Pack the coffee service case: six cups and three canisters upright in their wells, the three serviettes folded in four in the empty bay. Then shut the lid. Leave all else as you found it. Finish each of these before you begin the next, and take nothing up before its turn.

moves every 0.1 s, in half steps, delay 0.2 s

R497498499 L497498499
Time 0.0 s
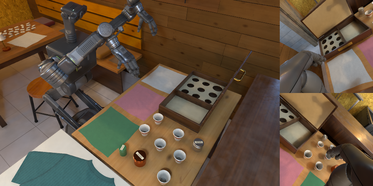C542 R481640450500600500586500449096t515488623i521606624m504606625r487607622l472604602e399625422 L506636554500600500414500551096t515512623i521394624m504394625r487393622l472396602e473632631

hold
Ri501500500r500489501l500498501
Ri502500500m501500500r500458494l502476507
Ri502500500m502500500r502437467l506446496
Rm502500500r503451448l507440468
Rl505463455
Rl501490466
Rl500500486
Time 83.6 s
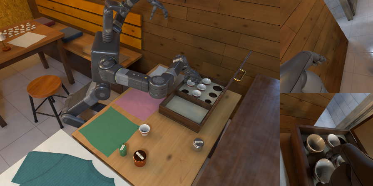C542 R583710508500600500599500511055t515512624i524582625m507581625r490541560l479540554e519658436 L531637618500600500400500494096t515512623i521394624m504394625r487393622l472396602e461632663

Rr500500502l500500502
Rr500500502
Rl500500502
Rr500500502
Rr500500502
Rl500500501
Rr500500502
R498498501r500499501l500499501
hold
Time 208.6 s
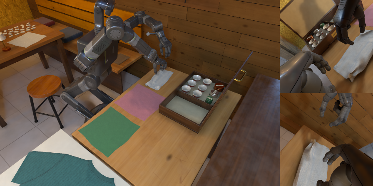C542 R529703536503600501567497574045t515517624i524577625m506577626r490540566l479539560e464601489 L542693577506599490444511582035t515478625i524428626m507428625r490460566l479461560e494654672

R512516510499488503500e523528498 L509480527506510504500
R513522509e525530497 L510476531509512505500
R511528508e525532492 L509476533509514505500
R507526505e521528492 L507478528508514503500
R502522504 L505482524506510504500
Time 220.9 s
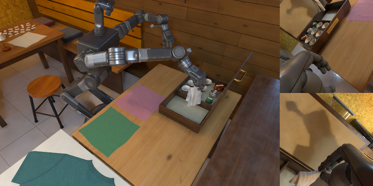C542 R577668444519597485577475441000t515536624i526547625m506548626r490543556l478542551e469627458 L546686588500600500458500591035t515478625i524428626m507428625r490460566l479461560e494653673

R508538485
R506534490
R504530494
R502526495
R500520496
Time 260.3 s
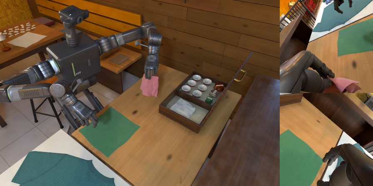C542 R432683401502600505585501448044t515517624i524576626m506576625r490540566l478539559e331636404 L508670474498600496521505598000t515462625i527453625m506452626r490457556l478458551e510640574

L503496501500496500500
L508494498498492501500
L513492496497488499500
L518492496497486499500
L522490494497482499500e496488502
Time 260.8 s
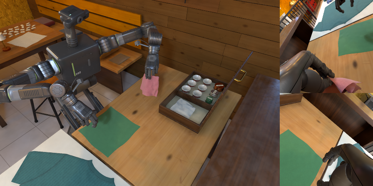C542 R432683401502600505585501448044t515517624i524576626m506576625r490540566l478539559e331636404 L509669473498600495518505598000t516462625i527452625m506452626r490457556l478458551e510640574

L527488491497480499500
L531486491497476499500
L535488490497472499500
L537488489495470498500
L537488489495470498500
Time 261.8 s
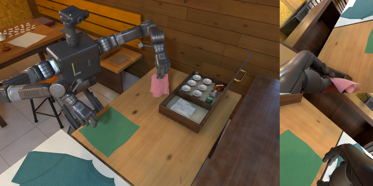C542 R432683401502600505585501448044t515517624i524576626m506576625r490540566l478539559e331636404 L525665468503599490477511597000t516461625i527452625m506452625r490457556l478458551e509636573

L542498486496470497500
L545496487496470497500
L545500487496470497500
L545502487496472495500
L542504486496472497500
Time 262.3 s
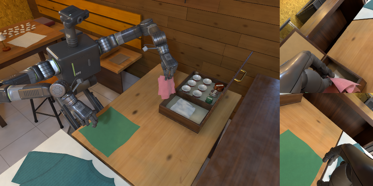C542 R432683401502600505585501448044t515517624i524576626m506576625r490540566l478539559e331636404 L537665464507599487451514586000t516461625i527452625m506453625r490457556l478458551e509633568

L539504490496474497500
L537504489498476496500
L533504491498480496500
L529506490499482498500
L526506494497484499500
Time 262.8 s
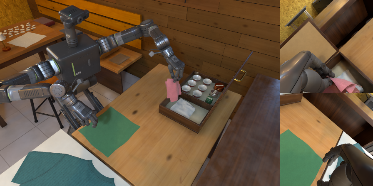C542 R432683401502600505585501448044t515517624i524576626m506576625r490540566l478539559e331636404 L547666461512598487434518573000t516461625i527452625m506453625r490457556l478458551e509632563

L522504494496486497500
L518500496498488496500
L513500496499490498500
L510500497500492500500
L508502498499494498500e498496492
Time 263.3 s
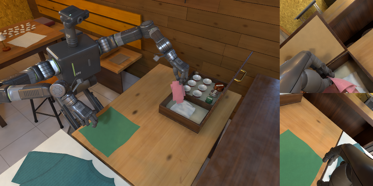C542 R432683401502600505585501448044t515517624i524576626m506576625r490540566l478539559e331636404 L554668459515598488425520563000t516461625i527452625m506453625r490457556l478458551e509632557

L504500500e498496496
Le498494496
hold
hold
hold
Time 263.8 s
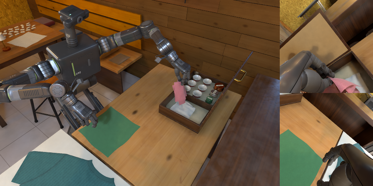C542 R432683401502600505585501448044t515517624i524576626m506576625r490540566l478539559e331636404 L556669458516598488423520560000t516461625i527452625m506453625r490457556l478458551e509631556

hold
hold
hold
hold
hold
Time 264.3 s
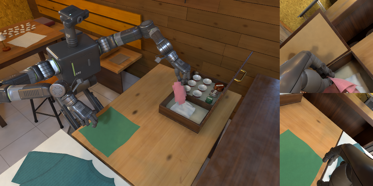C542 R432683401502600505585501448044t515517624i524576626m506576625r490540566l478539559e331636404 L556668458516598488423520560000t516461625i527452625m506453625r490457556l478458551e509631556

hold
L498500501502500504500
L500504500503500507500
L502510499506500508500
L502514499507500510500
L502518499508500512500
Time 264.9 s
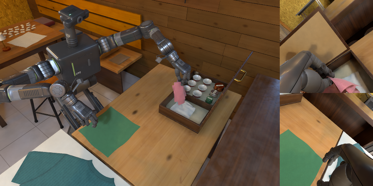C542 R432683401502600505585501448044t515517624i524576626m506576625r490540566l478539559e331636404 L556670458513599490422516561000t516461625i527452625m506453625r490457556l478458551e509631554

L504520498511500514500
L505522496512500516500
L505524496512500516500
L508524494512498516500
L510524493512498516500
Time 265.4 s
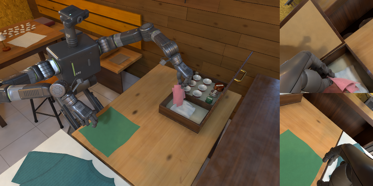C542 R432683401502600505585501448044t515517624i524576626m506576625r490540566l478539559e331636404 L557676457500600500421500562000t516461625i527452625m506453625r490457556l478458551e509633547

L513528489510500511500
L516532488
L520532486501500502500
L523530484
L524532481
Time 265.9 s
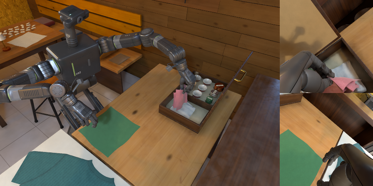C542 R432683401502600505585501448044t515517624i524576626m506576625r490540566l478539559e331636404 L560683455492599506421490561000t516461625i527452625m506453625r490457556l478458551e508638536

L524530481499500498500
L524530481498500496500
L524530481495500494500
L523532482494500492500
L521528488494500492500
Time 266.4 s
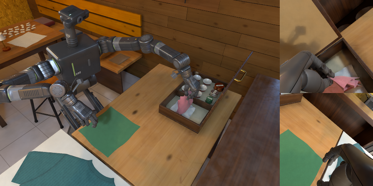C542 R432683401502600505585501448044t515517624i524576626m506576625r490540566l478539559e331636404 L567692449493600505421491561000t516461625i527452625m506453625r490457556l478458551e506645527

L512518492
L505506497
hold
hold
hold
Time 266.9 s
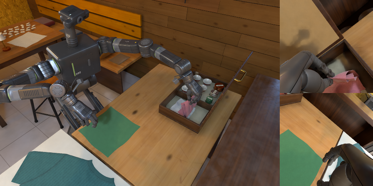C542 R432683401502600505585501448044t515517624i524576626m506576625r490540566l478539559e331636404 L570696447496600502421495561000t516461625i527452625m506453625r490457556l478458551e506648524

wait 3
L502502499
L509506496498500496500
L514510491497500495500
L519512489496500495500
L521518488495498494500
L523520487494500492500
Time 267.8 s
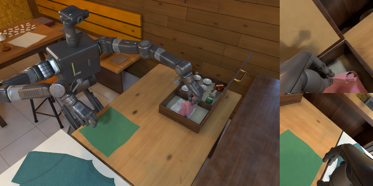C542 R432683401502600505585501448044t515517624i524576626m506576625r490540566l478539559e331636404 L572697446498600501421498561000t516461625i527452625m506453625r490457556l478458551e505650522

L521522488494500492500
L519522489493500490500
L515526490492500488500
L515526495492500488500
L511526499494498492500
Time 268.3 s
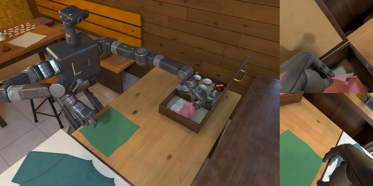C542 R432683401502600505585501448044t515517624i524576626m506576625r490540566l478539559e331636404 L578704441505600496421507561000t516461625i527452625m506453625r490457556l478458551e498658510

L504524500495498494500
L502522499496500495500
L504516503496500495500
L500512500
L501508502
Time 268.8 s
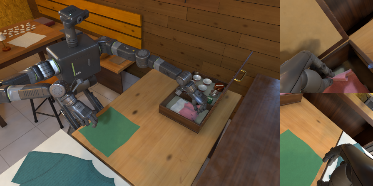C542 R432683401502600505585501448044t515517624i524576626m506576625r490540566l478539559e331636404 L581710440511599492421514560000t516461625i527452625m506453625r490457556l478458551e500661512

L498504501499500498500e493506490
hold
hold
R499496503497500499500
hold
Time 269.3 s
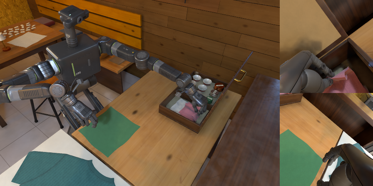C542 R432683401502600505585501448044t515517624i524576626m506576625r490540566l478539559e331636404 L582712439513599490422516560000t516461625i527452625m506453625r490457556l478458551e499663511

hold
R501498502
hold
Lm498512492
L495498504500502500500t501480491i495506497m499505495r500501502l500501501
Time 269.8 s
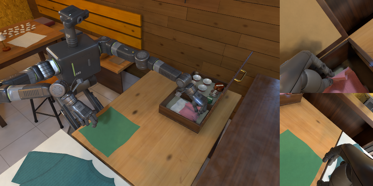C542 R432683401503600504585500448044t515517624i524576626m506576625r490540566l478539559e331636404 L582712439513599490422516560000t516461625i527452625m506453625r490457556l478458551e499663511

L495496504t499498497i498494500m500490499r500501504l501502505
L496494506t499512500i499484501m500481501r500503507l501503506
L494496505t498516501i497488499m500481501r500502507l500501506
L493498508i498486500m500487501l500500504
Lt500506501i499493500m500496500
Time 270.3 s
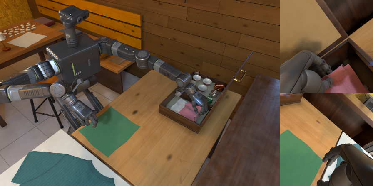C542 R432683401503600504585500448044t515517624i524576626m506576625r490540566l478539559e331636404 L582712439513599490422516561011t516466623i525441626m506439625r490460562l479461556e500662513

Lt500501500r500500502l500500502
L495494503m500501500
L495486503
L496478506
L495466507
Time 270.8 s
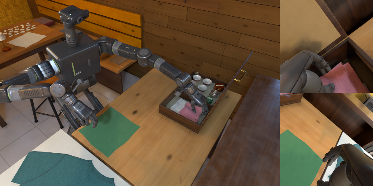C542 R432683401503600504585500448044t515517624i524576626m506576625r490540566l478539559e331636404 L581712440513599490422516561028t515474624i524432626m506432625r490460566l478461560e502661517

L495458507
L490446507
L484440512
L474434519502500504500
L463434525503500505500e515444544
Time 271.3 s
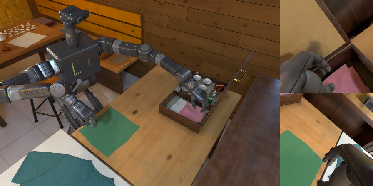C542 R432683401503600504585500448044t515517624i524576626m506576625r490540566l478539559e331636404 L580701441513599490422516561027t515474624i524432626m506432625r490460566l478461560e505653523

L456436528503500507500
L451442533505500506500
L447452533505502506500
L445462533505502506500
L448476530506502508500
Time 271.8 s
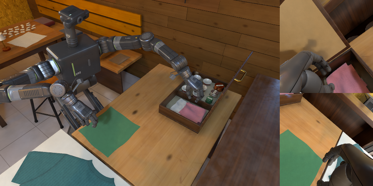C542 R432683401503600504585500448044t515517624i524576626m506576625r490540566l478539559e331636404 L569686448508599494422510561027t515474624i524432626m506432625r490460566l478461560e508640536

L451482528506502508500e501476533
L452486525505502506500
L458488523505502506500
L463492520
L469492515503502505500
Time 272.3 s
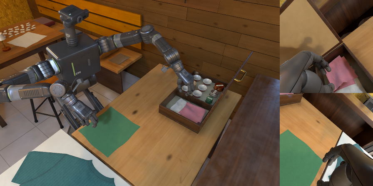C542 R432683401503600504585500448044t515517624i524576626m506576625r490540566l478539559e331636404 L557682454503600498422504563027t515474624i524432626m506432625r490460566l478461560e509635545

L475492512
L479492512502502504500
hold
hold
L498498501
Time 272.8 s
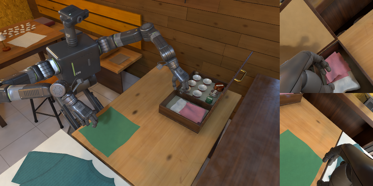C542 R432683401503600504585500448044t515517624i524576626m506576625r490540566l478539559e331636404 L551681458500600500423500564027t515474624i524432626m506432625r490460566l478461560e509633550

hold
hold
R499500503 L487498500t500506500i500495500m500494500
R499502503 L474498497t500508500i500492500m500492500
R499504503 L459498493500502500500m500493500
R499506503502502499500 L446500490e494484501
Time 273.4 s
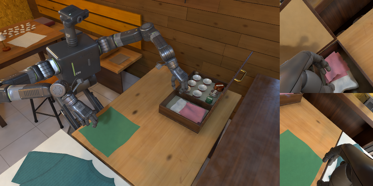C542 R433683401503600504585500448044t515517624i524576626m506576625r490540566l478539559e331636404 L548681457500600500423500564037t515479624i524427626m506427625r490460566l478461560e509633550

R499508503 L431500487498504501500
R499510503 L419500484498506501500
R499512503 L407500483499506503500
R499514503 L397504481499506503500
R499514503 L396508479499506503500e490482480
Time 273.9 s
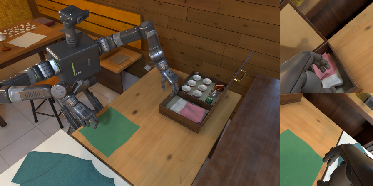C542 R433686401503600505585500447044t515517624i524576626m506576625r490540566l478539559e331637404 L531681453499600499426500567043t515482624i524424626m506424625r490460566l478461560e508629550

R499514503 L394510478498506501500e487478473
R500514504500502500500e504496500 L396514479498506501500
R500516504 L395518480499506503500
R502512504 L399518480499506503500
R500514504 L400522482499506503500
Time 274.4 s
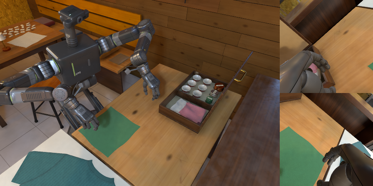C542 R433690402503600505585500447044t515517624i524576626m506576625r490540566l478539559e331638403 L507684448498600498429500570043t515482624i524424626m506424625r490460566l478461560e505626545

R500512504 L407524483499506503500
R500510504 L413524485499506503500e485496456
R501508502 L425522488498506501500e482492458
R501506502 L432520489498504501500
R502508504 L439518489498504501500
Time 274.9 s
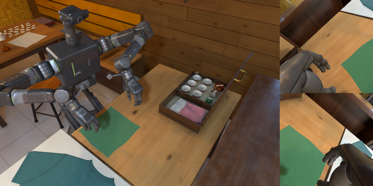C542 R433694402503600505584500447044t515517624i524576626m506576625r490540566l478539559e332638403 L483691443496600497432499574043t515482624i524424626m506424625r490460566l478461560e502624534

R500506504500502500500 L446516490
R500504504 L457512494498504501500
R499502503 L465510497
L472506498
R501500502 L479504499
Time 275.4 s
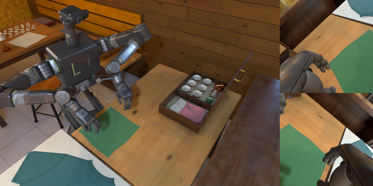C542 R433696402503600505584500446044t515517624i524576626m506576625r490540566l478539559e332639403 L469695440496600496435500576043t515482624i524424626m506424625r490460566l478461560e498624524

L488500499
hold
L501498502
hold
hold
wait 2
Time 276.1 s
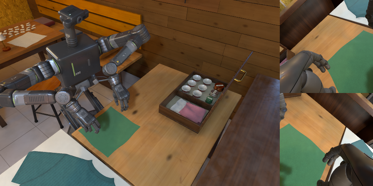C542 R433696402503600505584500446044t515517624i524576626m506576625r490540566l478539559e332639403 L466696440496600496435500576043t515482624i524424626m506424625r490460566l478461560e497625522

R500496504 L502498504
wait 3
R501510502 L499508503
R501522502 L499522503
R498540501 L499540503e504518489
R498550501 L498550501500502500500e500522482
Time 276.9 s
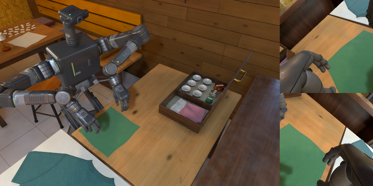C542 R433698402503600505584500446044t515517624i524576626m506576625r490540566l478539559e333640402 L466698440496600496435500576043t515482624i524424626m506424625r490460566l478461560e497626522

R498560501 L496558502
R498560501 L496560502
R498558501 L498558501
R500550500 L498550501
R498540501 L498540501e500522487
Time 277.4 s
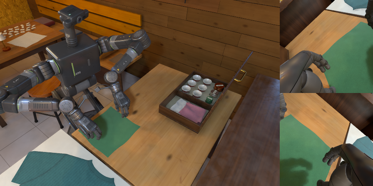C542 R433713402503600506584500446044t515517624i524576626m506576625r490540566l478539559e334646401 L466713439496600496435500576043t515482624i524424626m506424625r490460566l478461560e498634517

R498530501 L499532503
R498522501 L499522503
R501514502 L501514502
R501506502 L501506502
R499502503500498500500 L501502502501500502500
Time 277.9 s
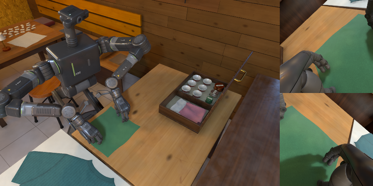C542 R433720401503600505584500446043t515517624i524576626m506575625r490540566l478539559e335649400 L465720439496600496436500576043t515482624i524424626m506424625r490460566l478461560e498638515

R499502503
Rm501502501
hold
Rt500505500i500494500m500496501 Lt500494500i500505500m500504501
R501504502 L499504503
Ri500494500m500496500 Li500506500
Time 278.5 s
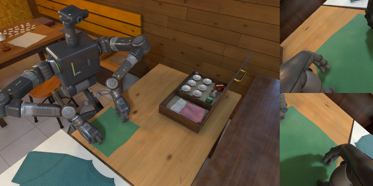C542 R433720401504600505585499447041t515518624i524575626m506575625r490540566l478539559e335649400 L465720439495600496436500576041t515481624i524425626m506425625r490460566l478461560e498638515

Rt500504500i500494500m500495500 Lt500496500i500506500m500505500
Ri500494500 L500504504t500496500i500506500
Ri500494500m500496501 Lt500496500i500506500m500505500
Rt500504500i500494500m500496501 Lt500496500i500506500m500504500
R501504502t500504500i500494500m500496500 L501504502t500495500i500506500m500504500
